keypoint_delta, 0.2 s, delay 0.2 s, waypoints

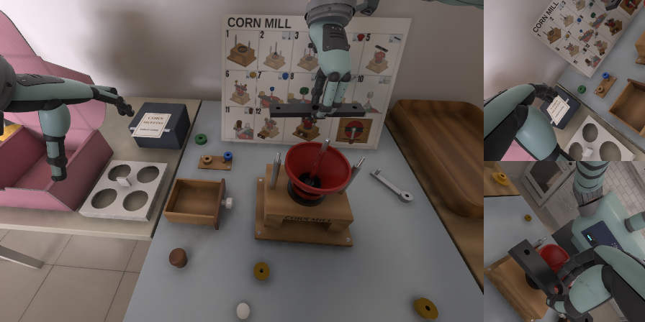R 126 201 291, -7 100 1, 1 1 -100, 21, tips 13 22 104, 19 55 105, 5 55 105. L -200 201 208, 0 100 0, -27 0 -96, 81, tips 13 25 95, 18 -104 95, 3 -104 96. Base. Camera 404, 0 76 65, 100 0 0

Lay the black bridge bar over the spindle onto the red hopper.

R497454436501500484501499513t502519494i499489497m500490496 L500500500t500500500i500500500m500500500 B501500500
